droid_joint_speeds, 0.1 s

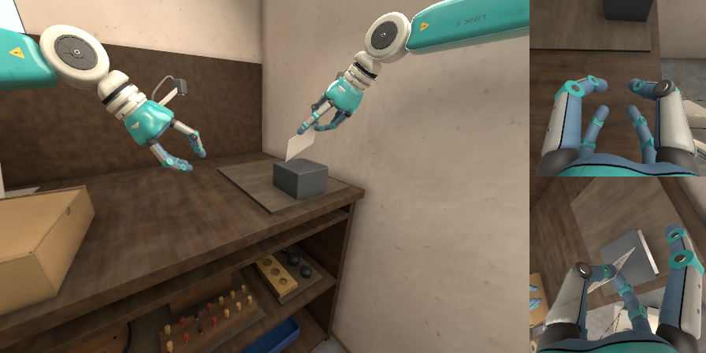R joints 85 52 -75 74 -84 50 -2, 667 -187 192, 47 40 -79, -59 -52 -61, 0, tips 0 -12 121, 75 0 122, 0 -3 119, -76 0 121. L joints 66 49 -54 91 -94 58 -57, 573 117 144, 30 -57 -77, -36 -81 46, 40, tips 0 27 123, 26 0 123, 0 -26 123, -26 0 123. Torso joints 377. Base. Head -5 21. Camera 170 -7 248, 93 -7 -35, -8 -100 0

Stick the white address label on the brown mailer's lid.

[0.00, 0.00, 0.00, 0.00, 0.00, 0.00, 0.00, 1.00, 0.000, 0.000, 0.000, 0.000, 0.000, 0.000, 0.000, 0.000, 0.000, 0.000, 0.000, 0.000, 0.00, 0.00, 0.00, 0.00, 0.00, 0.00, 0.00, 0.68, 0.000, 0.000, 0.000, 0.000, 0.000, 0.000, 0.000, 0.000, 0.000, 0.000, 0.000, 0.000, 0.000, 0.000, 0.000, 0.00, 0.00, 0.00]
